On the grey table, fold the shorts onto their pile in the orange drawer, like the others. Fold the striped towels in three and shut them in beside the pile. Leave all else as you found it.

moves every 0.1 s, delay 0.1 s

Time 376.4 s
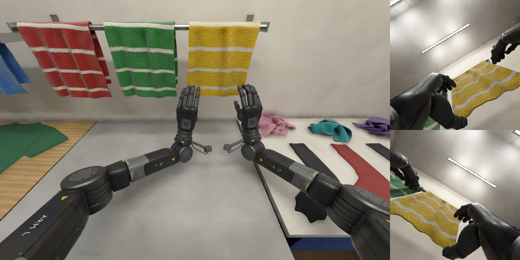C537 R543560385480458589495410456075t515501624i521591625m504592625r487592622l473590609e596591289 L502561384520458588495590544075t515498624i521408625m504408625r487408622l472406607e432588302 E500530

R499494526502500500500 L498494527502500500500
R499495517 L498495517
hold
R499498498500501500500
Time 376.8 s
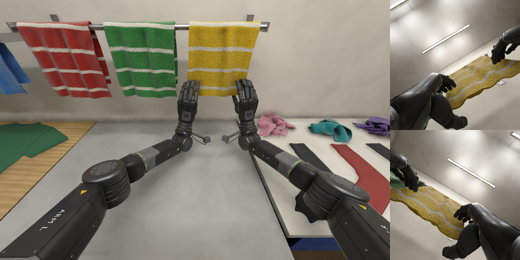C537 R543559395480455587495412453075t515501624i521591625m504592625r487592622l473590609e585588296 L502559394521455587495588547075t515498624i521408625m504408625r487408622l472406607e444584304 E500530

L499498498
R500499499
hold
hold
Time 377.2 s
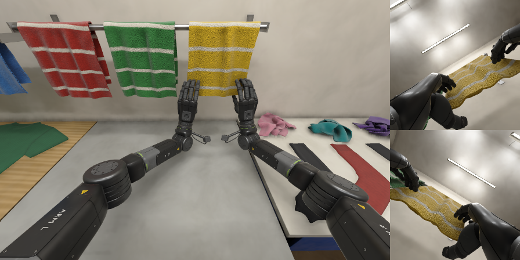C537 R544559396481455587495412453075t515501624i521591625m504592625r487592622l473590609e585588296 L502559395520455587495588547075t515498624i521408625m504408625r487408622l472406607e445584304 E500530

L499499498501500500500
R499498498
R499497497
hold
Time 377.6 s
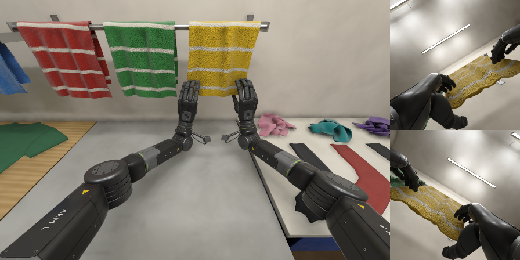C537 R544558396480455587495412453075t515501624i521591625m504592625r487592622l473590609e585588296 L502559394520455587495588547075t515498624i521408625m504408625r487408622l472406607e445584304 E500530

L498498499
hold
hold
hold
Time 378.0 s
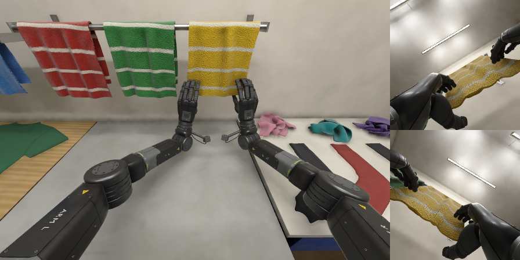C537 R544558395481455587495412453075t515501624i521591625m504592625r487592622l473590609e585588296 L502559395520455587495588547075t515498624i521408625m504408625r487408622l472406607e445584304 E500530

hold
R499497499t500502500i500497500m500498500r500498500l500498500 L499497499t500497500i500502500m500502500r500501500l500502501
R499495499t500505500i500494500m500495500r500496500l500495500 L499495499t500494500i500505500m500505500r500504500l500505502
R499494500i500494500m500495500r500496500 L499494499t500494500m500505500
R499494500t500505500i500494500m500495500r500496500 L499494499t500494500i500505500m500505500r500504500l500505501
R499494500t500505500i500494500m500495500r500495500l499496500 L499494500t500495500i500505500m500505500r500504500l500504500
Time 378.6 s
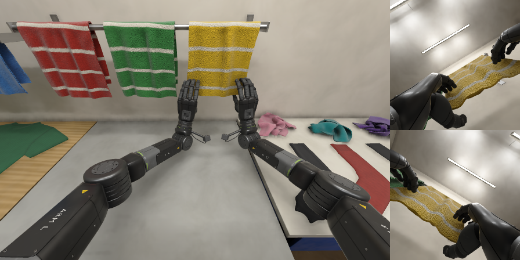C537 R544557396481455587495412453067t515505624i521586625m504588625r487589622l473585609e585587296 L502558395520455587495588547066t515493624i521412625m504412625r487411622l472410609e445584304 E500530

R499494500i500495500m500495500r500495500l500494500 L499494500t500495500i500505500m500505500r500505500l500503500
R500494500t500504500i500495500m500495500r500495500l500494500 L499494500t500496500i500505500m500505500r500505500l500504500
R499494499t500504500i500495500m500495500r500495500l500495500 L499495499t500496500i500505500m500505500r500505500l500505500
R499495498t500504500i500495500m500495500r500495500l500495500 L498496498t500496500i500505500m500505500r500505500
